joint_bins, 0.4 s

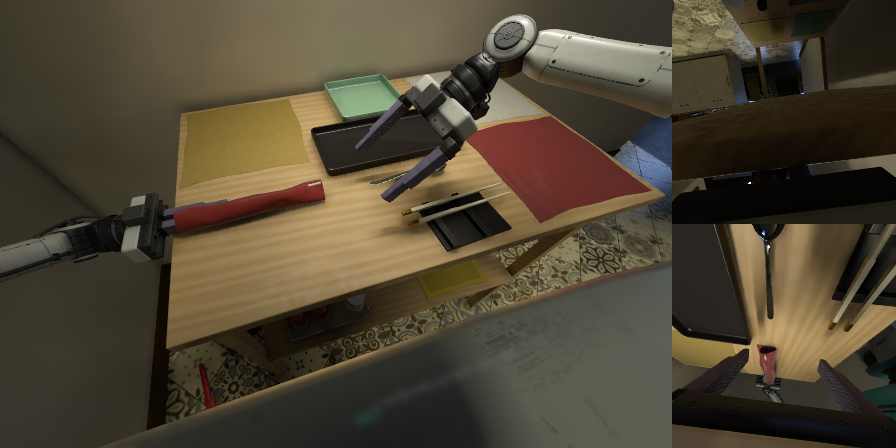R joints 90 65 -94 94 132 -67 -71, 472 -204 84, 1 71 -71, -100 0 -1, 126. L joints 75 37 -122 58 26 75 48, 516 98 19, -1 -100 0, 100 -1 0, 12. Torso joints 314. Base. Head -17 54. Camera 139 -22 423, 56 -17 -81, -30 -96 0

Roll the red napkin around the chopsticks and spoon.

128 128 128 128 128 128 128 252 131 130 126 133 129 124 136 16 128 128 128 128 128 128
